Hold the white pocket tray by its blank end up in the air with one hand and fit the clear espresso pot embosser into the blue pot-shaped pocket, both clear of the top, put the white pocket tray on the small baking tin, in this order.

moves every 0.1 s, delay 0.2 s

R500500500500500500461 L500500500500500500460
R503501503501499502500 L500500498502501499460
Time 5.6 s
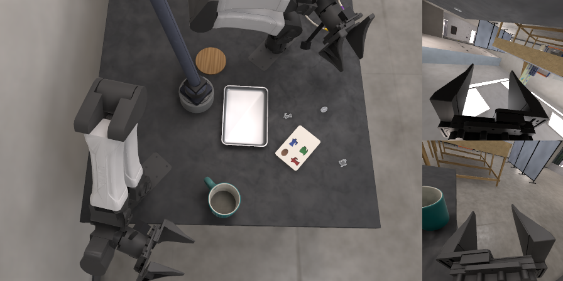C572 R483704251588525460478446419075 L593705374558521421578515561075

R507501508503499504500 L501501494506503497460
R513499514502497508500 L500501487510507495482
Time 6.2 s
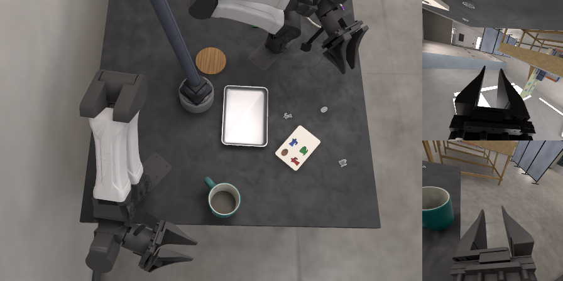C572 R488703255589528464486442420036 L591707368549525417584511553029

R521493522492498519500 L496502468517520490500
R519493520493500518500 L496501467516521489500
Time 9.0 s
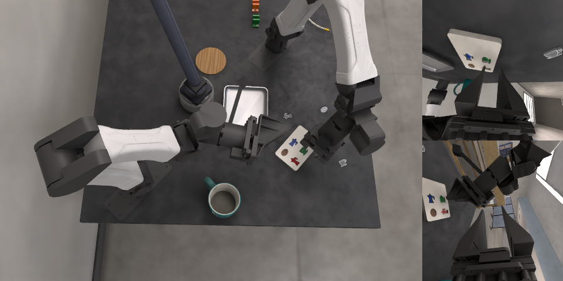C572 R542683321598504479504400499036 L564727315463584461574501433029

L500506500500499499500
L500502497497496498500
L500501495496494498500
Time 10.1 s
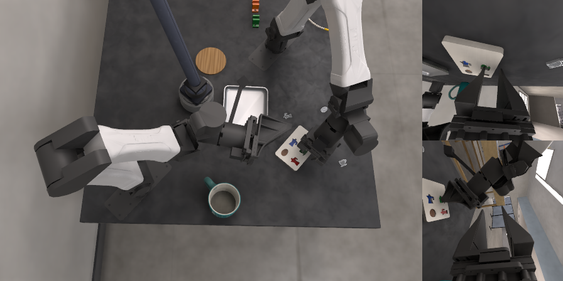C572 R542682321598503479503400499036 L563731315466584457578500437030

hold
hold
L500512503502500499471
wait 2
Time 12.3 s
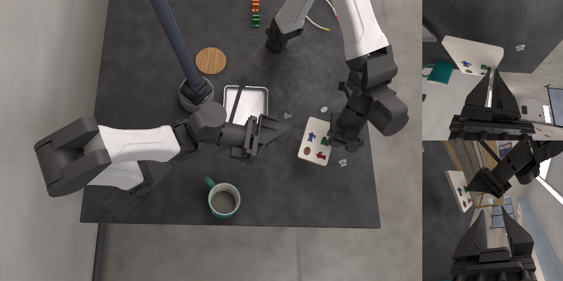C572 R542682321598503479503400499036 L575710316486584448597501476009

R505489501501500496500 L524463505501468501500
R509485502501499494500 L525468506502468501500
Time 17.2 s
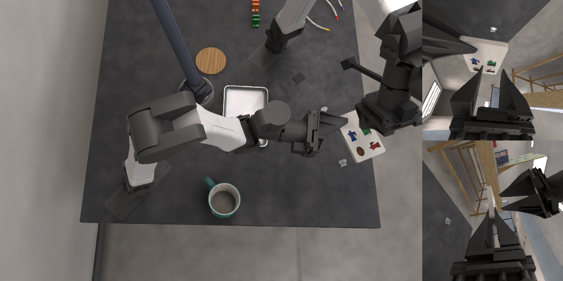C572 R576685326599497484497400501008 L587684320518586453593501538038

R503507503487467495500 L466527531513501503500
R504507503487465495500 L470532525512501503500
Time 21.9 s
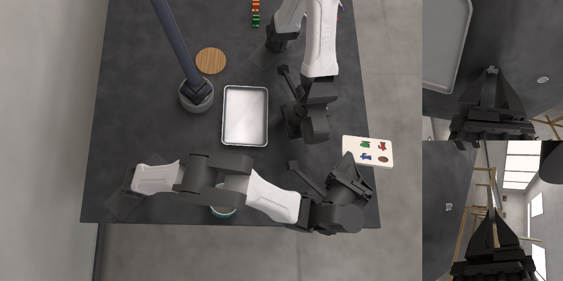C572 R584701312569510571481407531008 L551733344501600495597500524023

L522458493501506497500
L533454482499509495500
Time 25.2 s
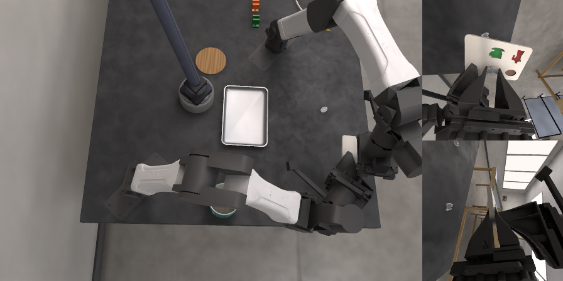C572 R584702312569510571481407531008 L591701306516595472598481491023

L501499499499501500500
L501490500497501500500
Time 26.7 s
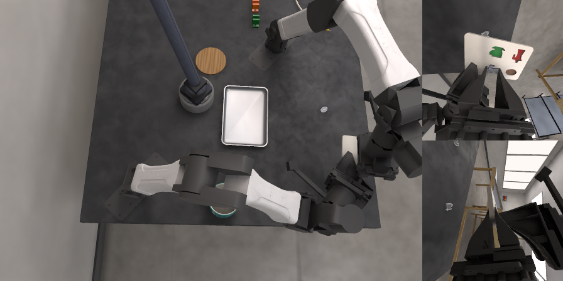C572 R584702312569510571481407531008 L590701305516594471598481491023

hold
hold
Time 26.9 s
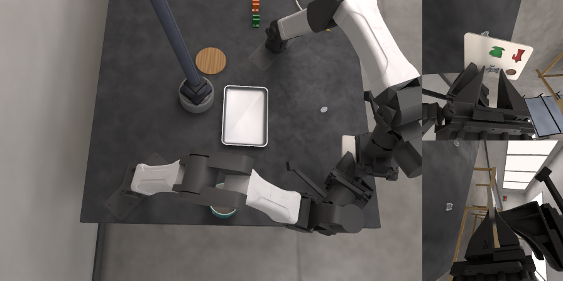C572 R584702312569510571481407531008 L591701305516594471598481491033

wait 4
L499494501499499501500
L498483503497496501500
L501479503494491500500
L504478503491486499500
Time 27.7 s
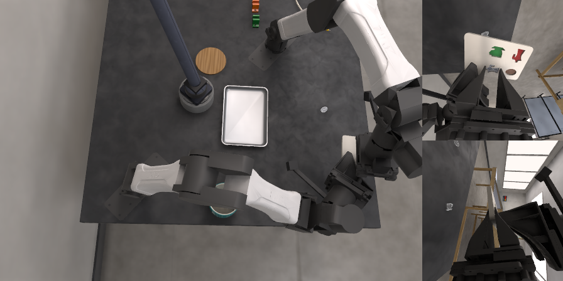C572 R584702312569510571481407531008 L591701305516595471598481491028

L506479502487481499500
L508481502484476499500
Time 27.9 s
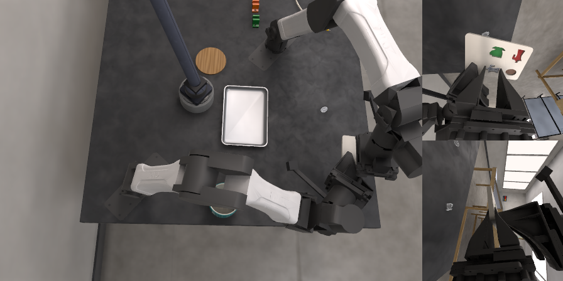C572 R584702312569510571481407531008 L590700306516595471598482492028

L508486503483473499500
L508490502482471500500
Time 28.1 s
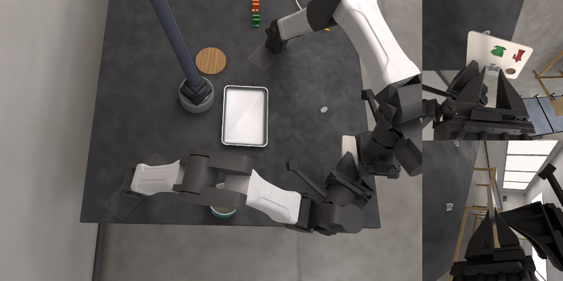C572 R584702312569510571481407531008 L590698306517594469598482499028

L508493501482469501500
L508494502481469501500
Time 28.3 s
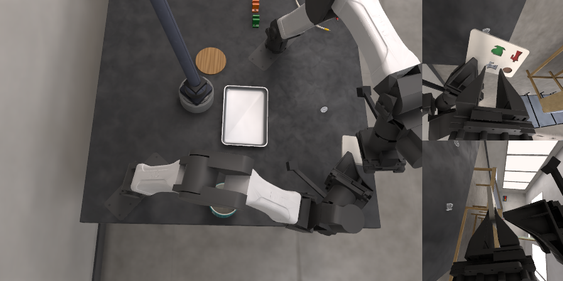C572 R584702312569510571481407531008 L591697307520592466598482510028

L509493502481468501500
L509492503481468501500
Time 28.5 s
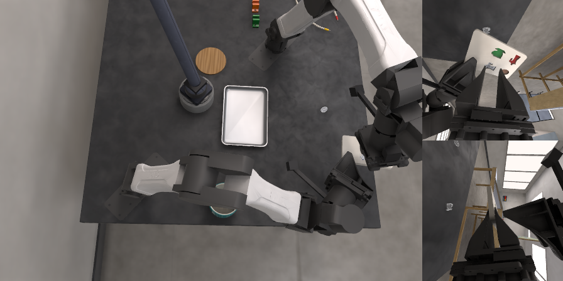C572 R584702312569510571481407531008 L591697308524590463596484522028

L508491502481469501500
L508491502480469500500
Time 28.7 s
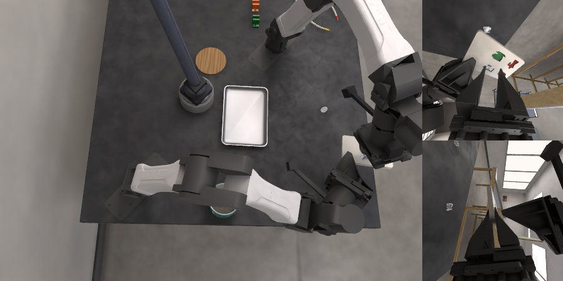C572 R584702312569510571481407531008 L592698309528588461592487536028

L508492503481469500500
L508492504481469501500
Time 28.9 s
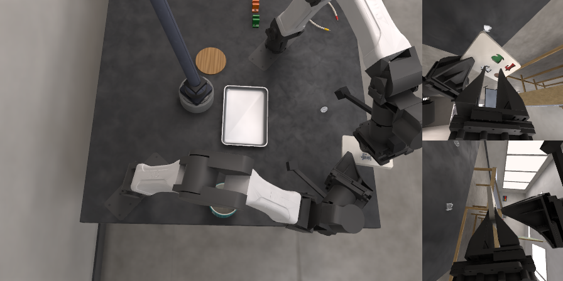C572 R584702312569510571481407531008 L592698310532586460587490548028

L508491504481468501500
L508491504481469501500
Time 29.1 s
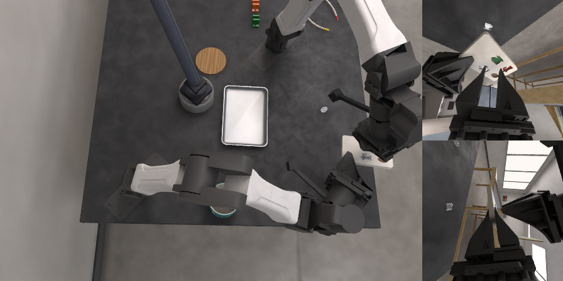C572 R584702312569510571481407531008 L592698311536583458580495559028

L506491504481469501500
L503492503482470501500
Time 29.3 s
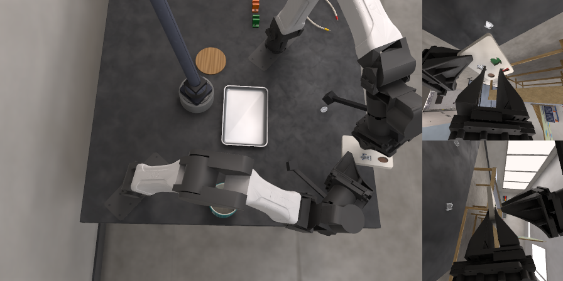C572 R584702312569510571481407531008 L592698312541581458572500569028

L503493504482471501500
L503493505482470501500
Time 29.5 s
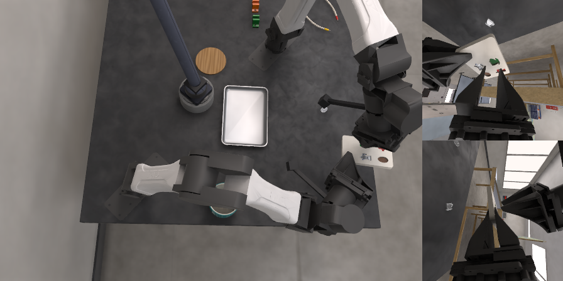C572 R584702312569510571481407531008 L593698313545579458563505578028

L504494506482471501500
L504494506482471501500
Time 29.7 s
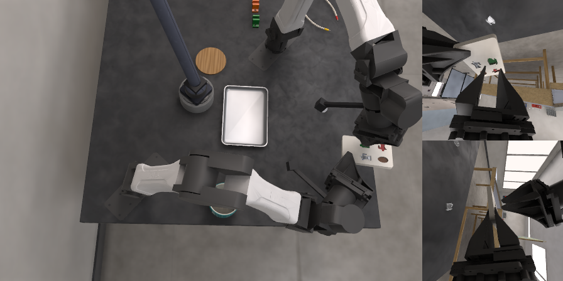C572 R584702312569510571481407531008 L593698314550577459553511584028

L504495505483473500500
L504496503484475500500
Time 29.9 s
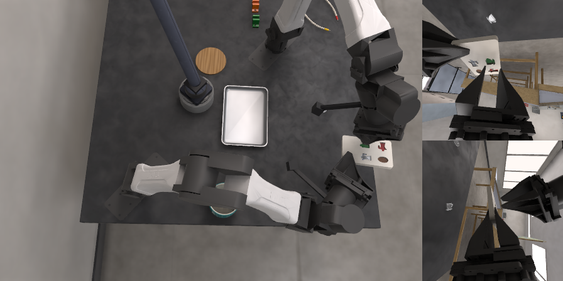C572 R584702312569510571481407531008 L593698316554575461542517589028

L503499501487481499500
L503502499490486499500
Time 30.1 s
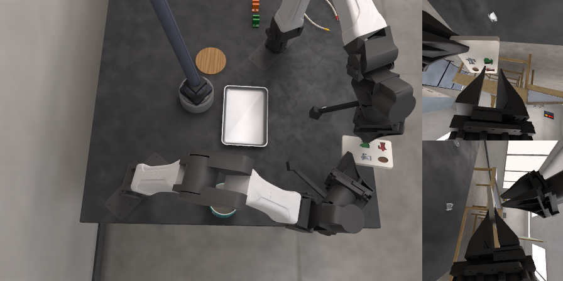C572 R584702312569510571481407531008 L593698317557573463531523592028

L502509500495491500500
L501513500499495500500
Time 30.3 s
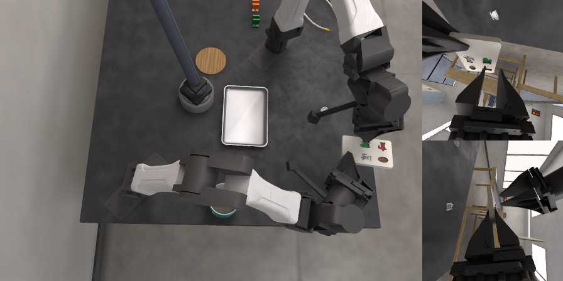C572 R584702312569510571481407531008 L593699317560572465522528594028

L501512500
hold
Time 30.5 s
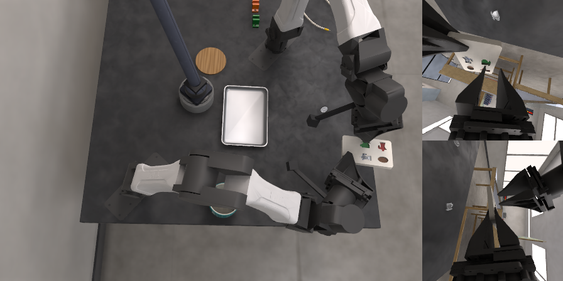C572 R584702312569510571481407531008 L594700318562571466517530594028

hold
hold
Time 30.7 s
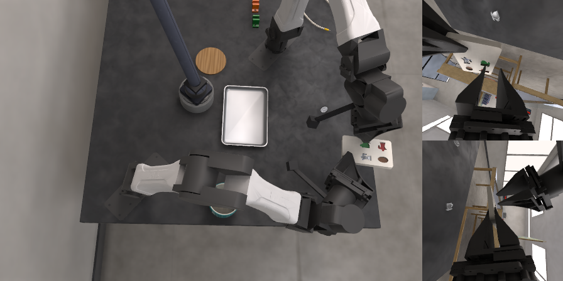C572 R584702312569510571481407531008 L594701318562571467516530594028

hold
L505502498499498499500
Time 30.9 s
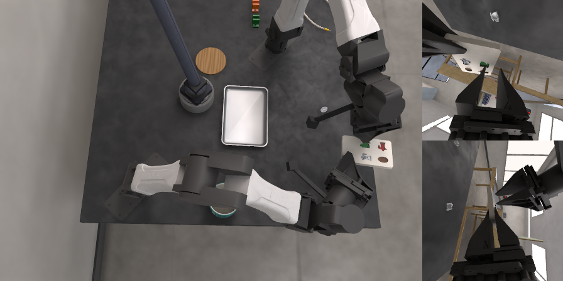C572 R584702312569510571481407531008 L594701318562571467516530594028

L509498497498497499500
L510498496
L509499495498497499500
L507505496499497499500
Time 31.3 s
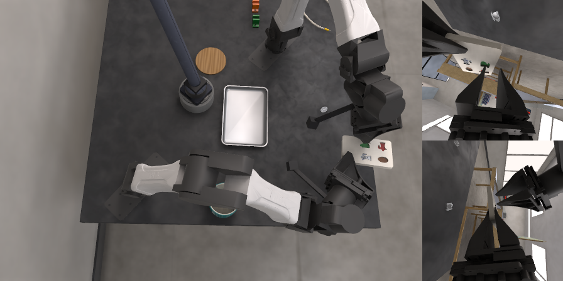C572 R584702312569510571481407531008 L594701318563571467515531594028

L506511498500497500500
L505512498
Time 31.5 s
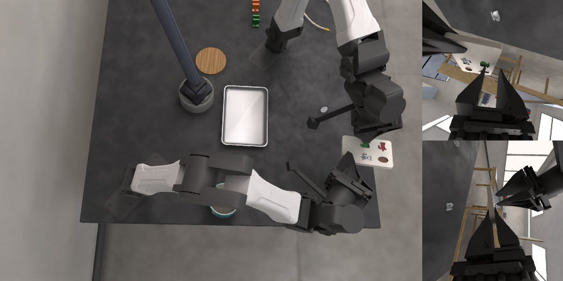C572 R584702312569510571481407531008 L595701318563571467515531594028

L505514499
L504514501
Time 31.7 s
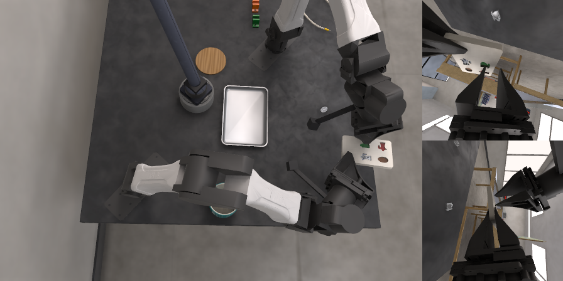C572 R584702312569510571481407531008 L595702317563571467514531594028

L504513502502498500500
hold
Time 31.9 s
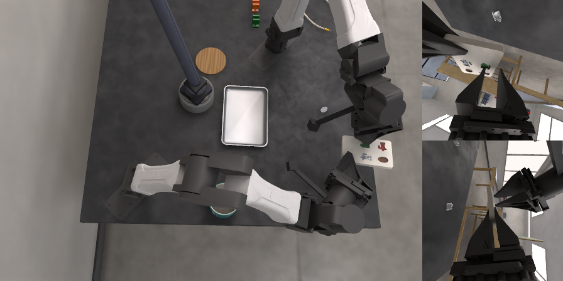C572 R584702312569510571481407531008 L595703317563570467514531594028

L504510502
hold
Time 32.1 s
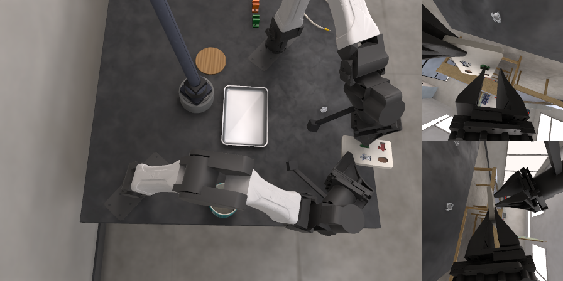C572 R584702312569510571482407531008 L595703317563570467514531594028

hold
L504510502502498500472
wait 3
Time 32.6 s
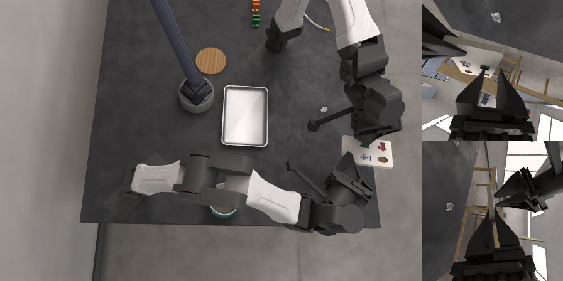C572 R584702312569510571482407531008 L595703317563570467514531594028

hold
hold
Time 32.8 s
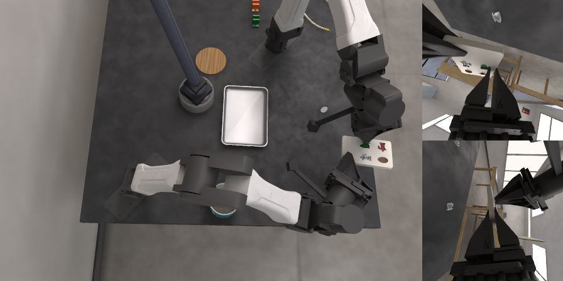C572 R584702312569510571482407531008 L595703317563570467514532594009

hold
hold
R501499500500498498526
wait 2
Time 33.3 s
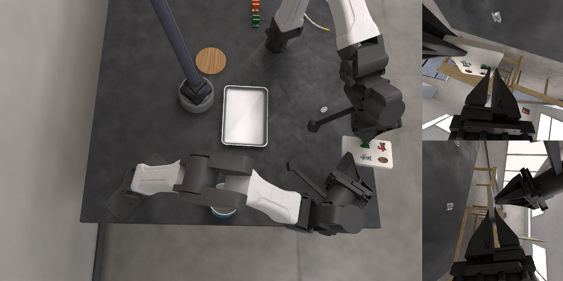C572 R584702312569510571482407531009 L595703317563570467514532594009

hold
R496498496
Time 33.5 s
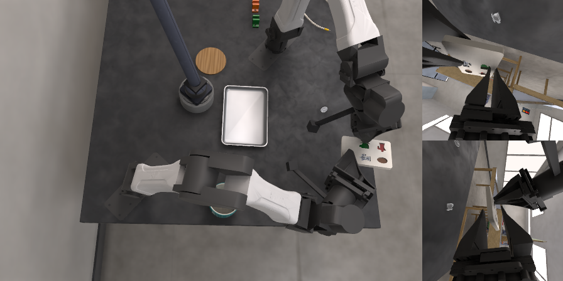C572 R584702312569510572482407531034 L595704317563571467514531594009

R485495490499498499500
R474494481
R464493471 L503507501501499500500
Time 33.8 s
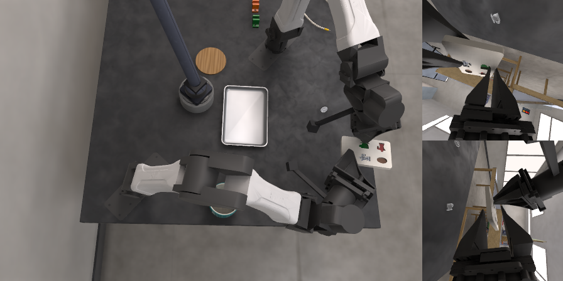C572 R584702312569510572481407531034 L595704317563571468514531594009

R464489468 L497503501501503499500
R471485472498498498500 L487498499500509499500
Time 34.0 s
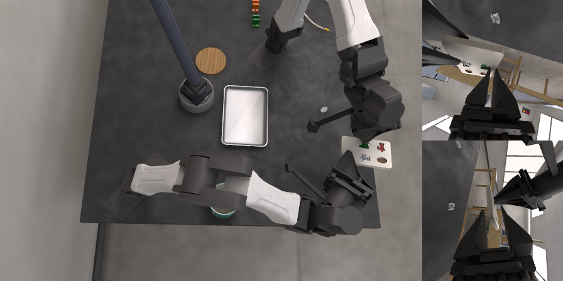C572 R582703310569510572482407531034 L595704317563571468514531594009

R480485483498498497500 L476496501500517498500
R487489494 L467495503500523497500
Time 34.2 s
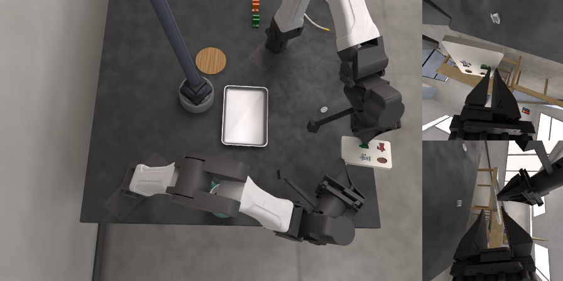C572 R577703305569511571484406531034 L595704317563571468514531594009

R491493500 L459494505500528496500
R493496502500498500500 L456496507501530496500
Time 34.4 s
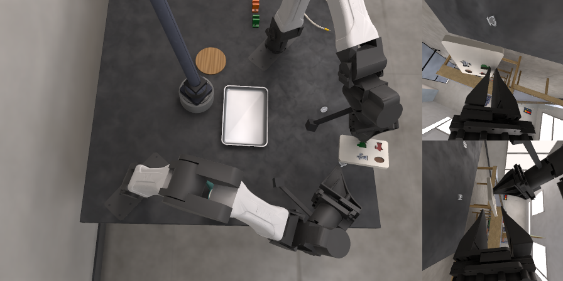C572 R574701301570511571482407532034 L594706318561572467518528594009

L455501509502531496500
L455505512504531496500
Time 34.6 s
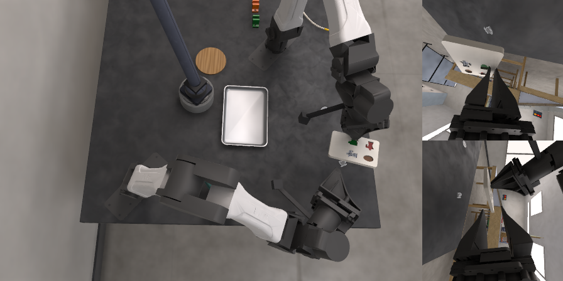C572 R574701300570511571481407532034 L588706319558572462528527592009

L455506513504531496500
L455505513504531496500
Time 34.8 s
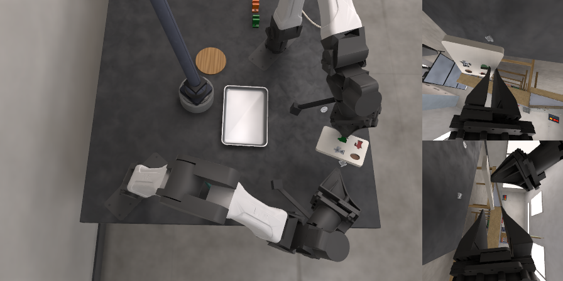C572 R574701300570511571482407532034 L582706321553572455541524588009

L455505514504531497500
L456507516505531497500
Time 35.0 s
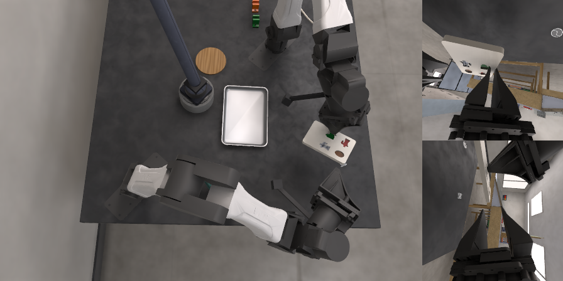C572 R574701300570511571482407532034 L575708324548573451553521582009

L456509518506531497500
L456510519507530497500
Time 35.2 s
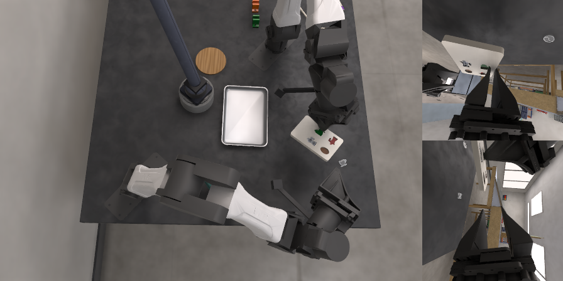C572 R574701300570511571482407532034 L569709326542574447564518575009

L455511520507530497500
L455511520507530497500
